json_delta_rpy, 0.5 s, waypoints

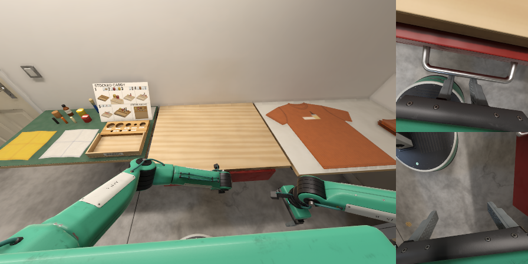R 274 -383 231, -1 0 -100, 100 2 -1, 100. L 453 -151 63, 25 -1 -97, 0 -100 1, 30. Base. Camera 134 -8 878, 70 -4 -71, -6 -100 0

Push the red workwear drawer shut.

{"right": {"position": {"x": 0.3, "y": 0.0, "z": -0.3}}, "left": {"position": {"x": 12.4, "y": 0.7, "z": 2.0}, "rotation": {"roll": 0.2, "pitch": -0.5, "yaw": -0.1}, "grip": 0.28}, "base": {"forward": 0.1, "left": 0.1, "turn_left": 0.0}}
